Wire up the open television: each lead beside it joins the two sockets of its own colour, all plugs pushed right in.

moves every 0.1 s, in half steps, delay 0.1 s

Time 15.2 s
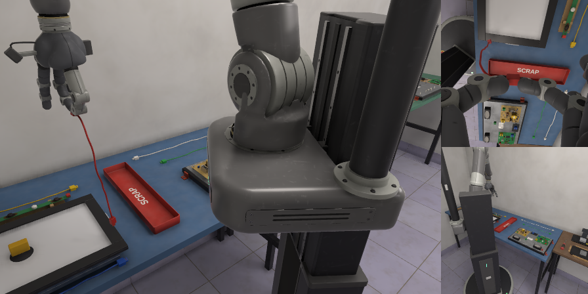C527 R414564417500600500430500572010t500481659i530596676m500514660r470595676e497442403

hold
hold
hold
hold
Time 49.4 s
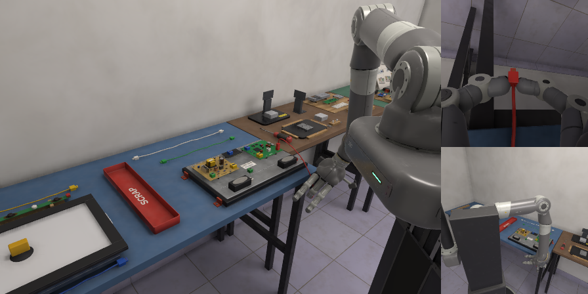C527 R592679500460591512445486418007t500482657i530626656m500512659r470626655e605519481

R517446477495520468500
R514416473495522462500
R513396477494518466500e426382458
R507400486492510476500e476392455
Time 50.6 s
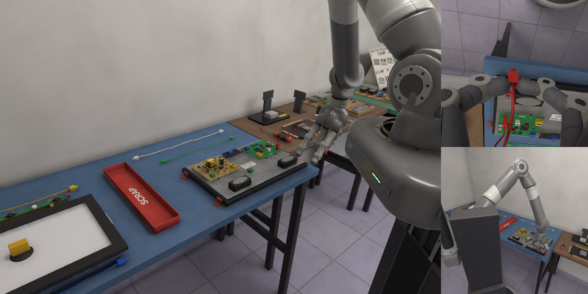C527 R594624498493599507429500430007t500482657i530626656m500512659r470626655e568472456

R435462576526510533500
R435508578528510534500
R441550568522506527500
R462584545513504516500
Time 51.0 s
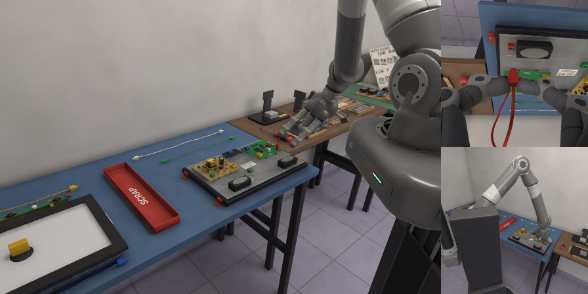C527 R580620514473593525425496434007t500482657i530626656m500512659r470626655e577467454

R480598525
R492584510
R497556503
R500526500
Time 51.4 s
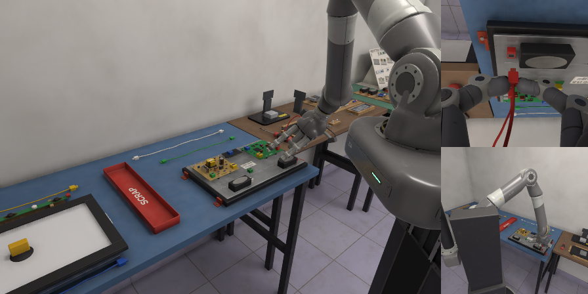C527 R575639520469591529424495435007t500482657i530626656m500512659r470626655e578483467

hold
hold
R506508496500496500500
R511514493500494500500
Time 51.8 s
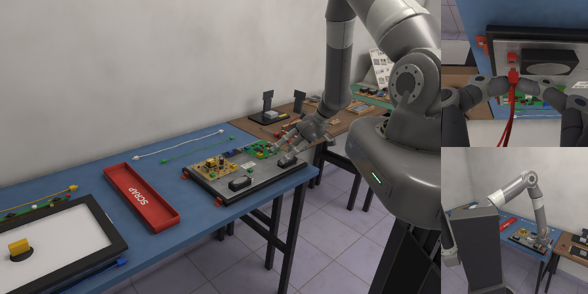C527 R575641519469590529424495435007t500482657i530626656m500512659r470626655e578486468

R505514498
R497510503
R494508504
R494508504
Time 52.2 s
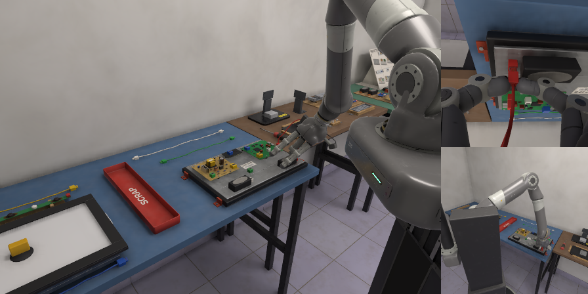C527 R576644519468590529426495433007t500482657i530626656m500512659r470626655e578489470

R497506503
R500508500
R501510498
R501508496
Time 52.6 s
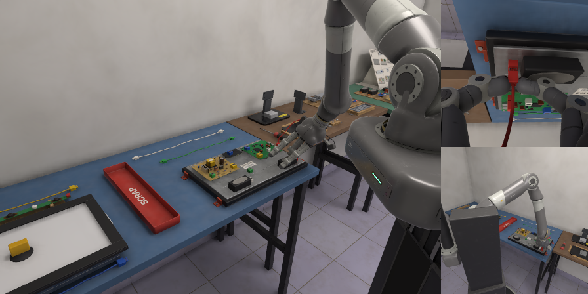C527 R576644520468590529426495433007t500482657i530626656m500512659r470626655e578490470

R501508496
R503510499
R503510499
R501512498
R501514498
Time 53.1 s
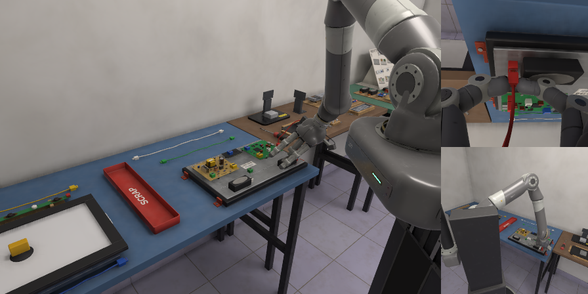C527 R576645520468590529426495433007t500482657i530626656m500512659r470626655e578490471

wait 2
R500516496
R500518496
hold
R500518496
R503518497
R504518500
hold
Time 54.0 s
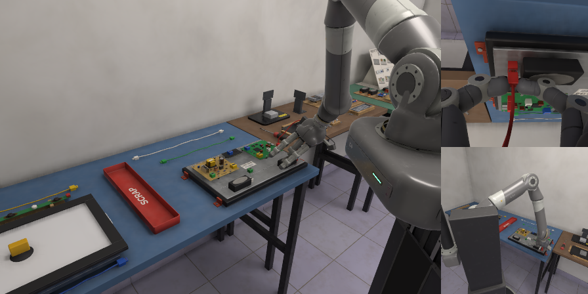C527 R576645520468590529426495433007t500482657i530626656m500512658r470626655e578490471

R504518500
R503518499
R501518496
hold
hold
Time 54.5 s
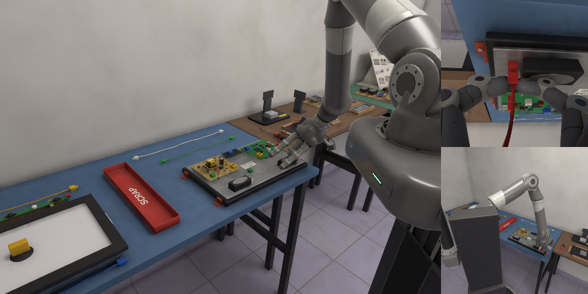C527 R576645520468590529426495433007t500482657i530626656m500512658r470626655e578490471

hold
R499500502500500500500
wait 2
R500502500
hold
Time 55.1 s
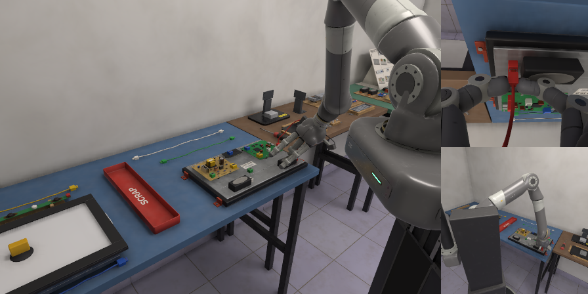C527 R576644520468590529426495433007t500482657i530626656m500512659r470626655e578490471

hold
R501506498494500493500
R501512498484500486500
R503514497480498480500
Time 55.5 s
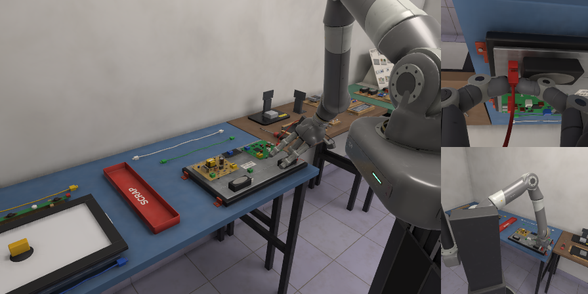C527 R576645520471592526426495433007t500482657i530626656m500512659r470626655e577490470

R504514495478498479500
R504514495479500477500
R504514495479502477500
R507516492480502480500e387566477
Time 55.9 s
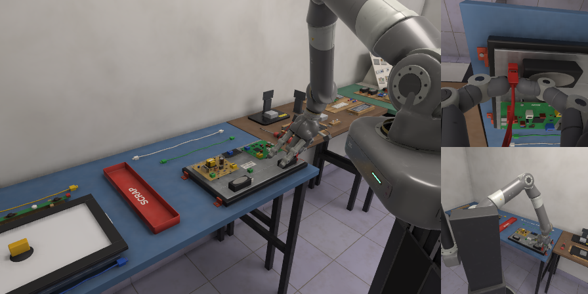C527 R576645520484598511425495434007t500482657i530626656m500512659r470626655e565491468

R509516493482500480500e368592466
R507512494485500482500e377602458
R503510499492500488500e429570473
Re476530491
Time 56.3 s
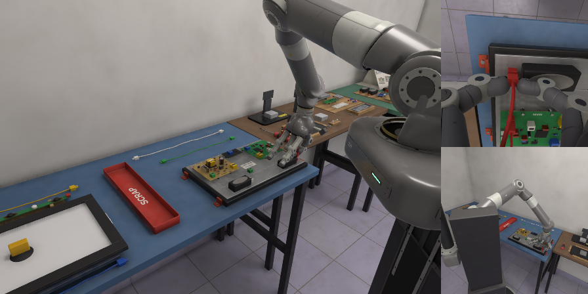C527 R576645519496600498425496434007t500482657i530626656m500512658r470626655e541507461

hold
hold
R505514498e494516500
R505516498e490522498
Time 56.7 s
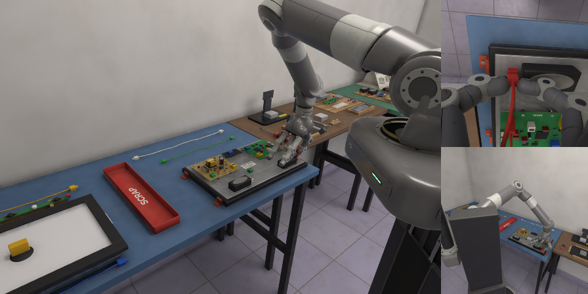C527 R576645519497600498425496435007t500482657i530626656m500512658r470626655e538510460

R503518497e486528497
R503520497e486530497
R503522497
R503524497
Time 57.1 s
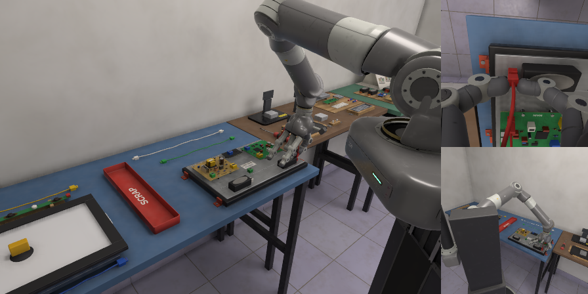C527 R576645519497600498425496434007t500482657i530626656m500513658r470626655e535513459

hold
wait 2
R499502502500500500500
hold
hold
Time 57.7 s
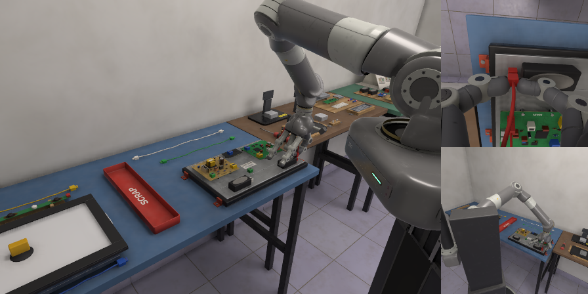C527 R576645519496600498425496434007t500482657i530626656m500513658r470626655e535513459

hold
R502504501
hold
hold
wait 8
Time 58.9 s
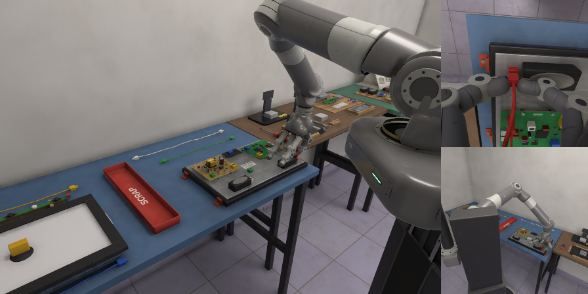C527 R576645519496600498425496434007t500482657i530626656m500513658r470626655e535513459

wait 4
R505510498
R506516496499500497500
R506518496
R506520496
R506522496
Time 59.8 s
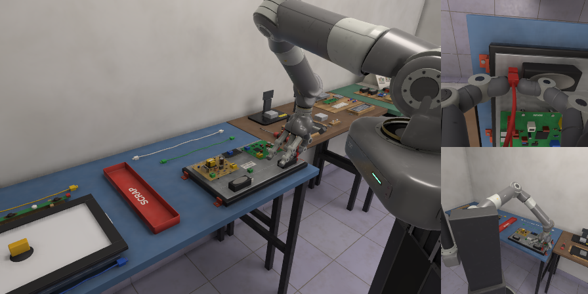C527 R576645519497600498425496434007t500482657i530626656m500513658r470626655e535513459

R507524494
R507526494
R507528494
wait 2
R499502502500500500500
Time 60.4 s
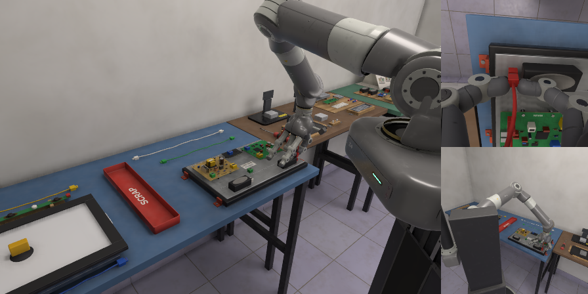C527 R576646519497600498425496434007t500482657i530626656m500513657r470626655e535513459

hold
hold
hold
hold
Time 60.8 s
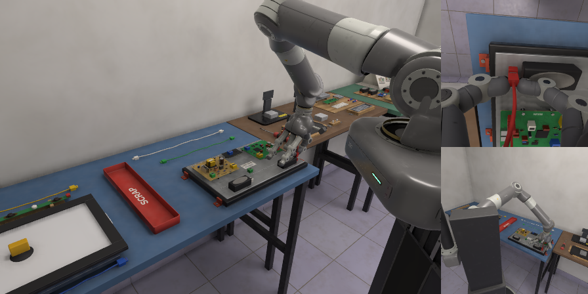C527 R576645520496600498425496434007t500482657i530626656m500513658r470626655e535513459

hold
hold
hold
hold
Rm500468478
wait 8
R505510498
R507516494499500497500
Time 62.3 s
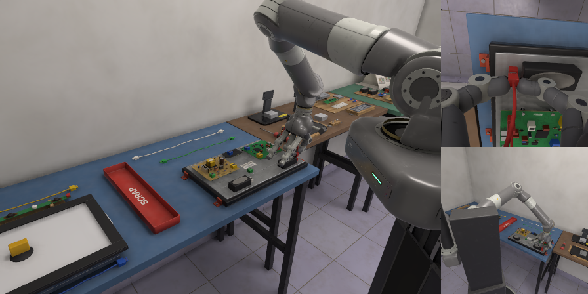C527 R576645520496600498425496434007t500482657i530626656m500513658r470626655e535513459

R507518494
R507520494
R507524494
R507526494
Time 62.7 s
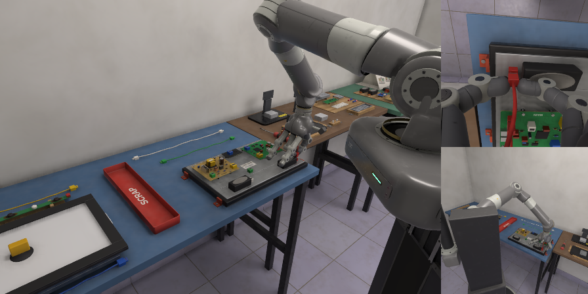C527 R576645520497600498425496434007t500482657i530626656m500513658r470626655e535513459

R507528494
R507530494
hold
hold
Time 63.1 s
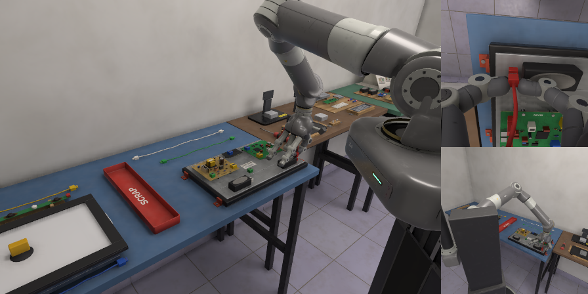C527 R576646520497600498425496434007t500482657i530626656m500513657r470626655e535514459

R499502502500500500500
hold
hold
hold
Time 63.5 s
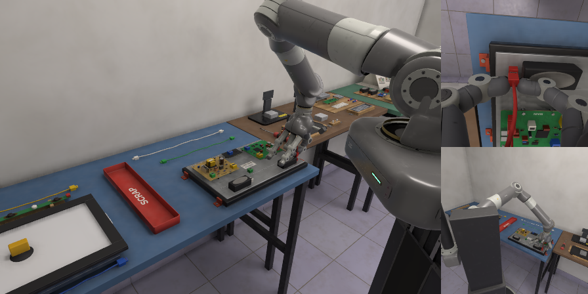C527 R576645520496600498425496434007t500482657i530626656m500513658r470626655e535513459

hold
R505512498
R508516495499500497500
R508520495
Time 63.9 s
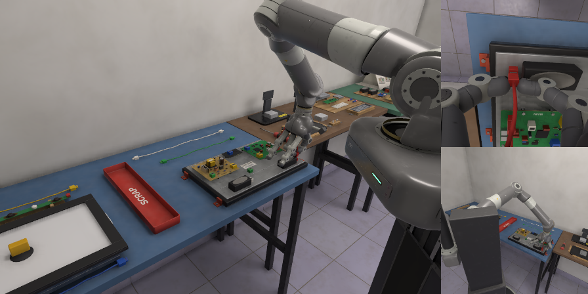C527 R576645520496600498425496434007t500482657i530626656m500513658r470626655e535513459

R507522494
R507526494
R507528494
R507530494
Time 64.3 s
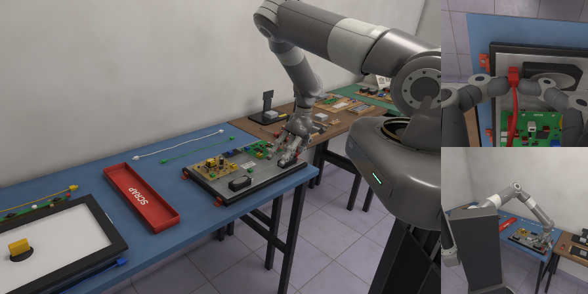C527 R576645520497600498425496434007t500482657i530626656m500513657r470626655e535514459

R507532492
R507532492
hold
R499502502500500500500
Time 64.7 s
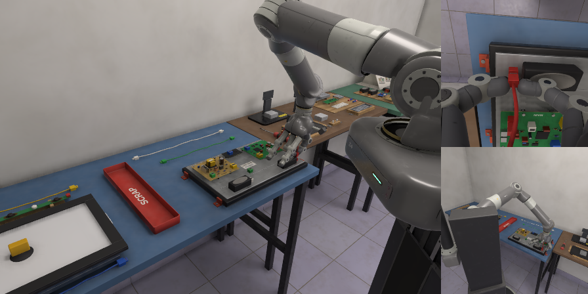C527 R576646520497600498425496434008t500482656i530626656m500513657r470626655e535514459

hold
hold
hold
hold
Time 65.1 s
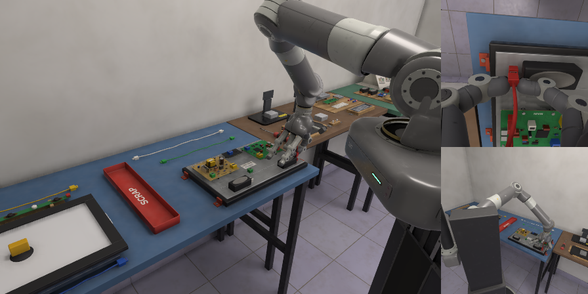C527 R576645520496600498425496434007t500482657i530626656m500513658r470626655e535513459

hold
R502506501
hold
hold
Rm500468477
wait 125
R504508501493500506500
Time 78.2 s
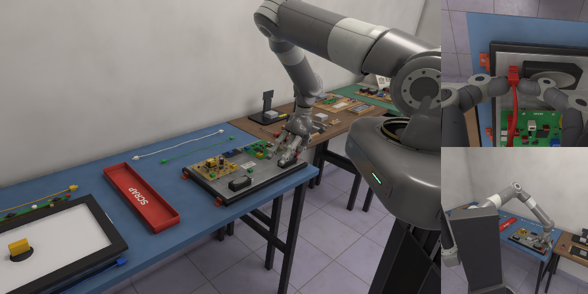C527 R576645520496600498425496434007t500482657i530626656m500513658r470626655e535513459

R508510501488500515500
R510508502485500518500
R510508502486500516500
R508510501490500509500
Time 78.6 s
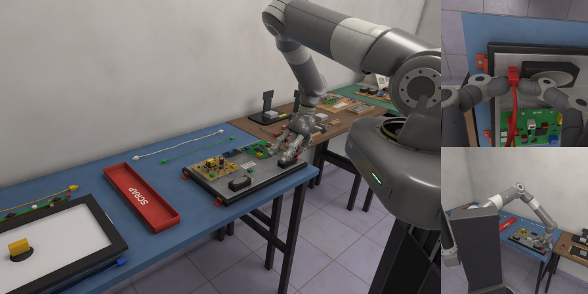C527 R576645520488599491426485435007t500483657i530626656m500513658r470626655e542514464

R507514498
R505516498
R505518498500500500500
R505518498
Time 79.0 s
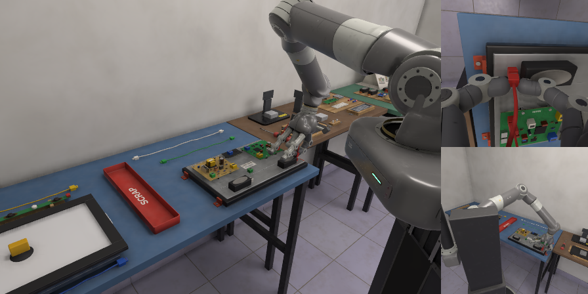C527 R576646520483598487426479436007t500483657i530626656m500513658r470626655e546515467

R505520498
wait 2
R504518500t500510495m500481491
R502516501t500500501m500499500
R502516501500500500500t500498500m500500501
